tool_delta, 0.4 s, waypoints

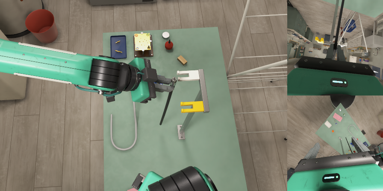R 44 567 -4, 0 100 0, -86 0 51, 110. L 68 733 309, 79 60 11, -15 1 99, 13. Camera 2090, 0 94 35, 100 0 0

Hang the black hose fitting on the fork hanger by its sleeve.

R500500500500500500500 L493535509500500500487
